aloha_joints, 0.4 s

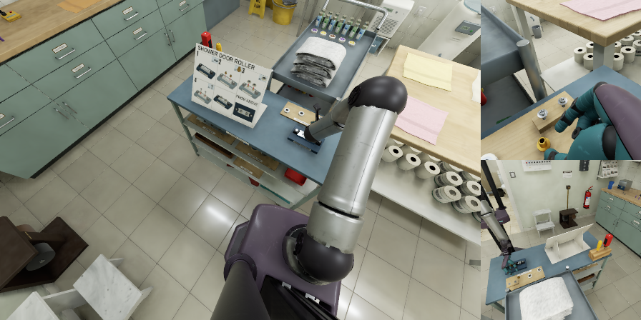R joints -4 61 5 96 40 -37 35, 693 36 839, 61 33 -72, 48 -88 0, 11, tips 15 28 124, 15 66 125, 6 43 74, -9 40 66, -21 39 60. Torso joints 716. Base. Camera 1 178 1580, 40 17 -90, 39 -92 0
[-0.062, 1.067, 0.096, 1.668, 0.700, -0.652, 0.610, 0.12, 0.015, 0.028, 0.124, 0.015, 0.066, 0.125, 0.006, 0.043, 0.074, -0.009, 0.040, 0.066, -0.021, 0.039, 0.060, 0.716, 0.000, 0.000, 0.000]

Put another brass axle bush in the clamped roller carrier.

[-0.069, 1.093, 0.092, 1.627, 0.714, -0.642, 0.597, 0.11, 0.015, 0.028, 0.124, 0.015, 0.065, 0.125, 0.006, 0.044, 0.073, -0.009, 0.040, 0.066, -0.021, 0.039, 0.060, 0.716, 0.000, 0.000, 0.000]
